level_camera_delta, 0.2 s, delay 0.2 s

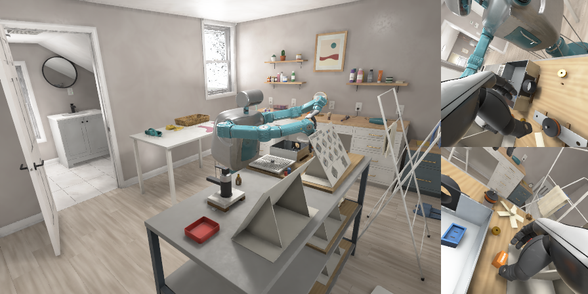R 628 580 1595, -1 100 0, 90 1 44, 50, tips 15 14 124, 21 79 125, 4 79 126. L 674 480 1820, 8 96 -25, 94 1 34, 63, tips 15 -7 124, 21 -86 125, 4 -85 125. Base. Camera 665, -1 32 95, 100 4 0

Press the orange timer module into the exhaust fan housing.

R502509501500499500501t500500500i500500500m500501500 L548495511516435511501t500500500i500500500m500500500
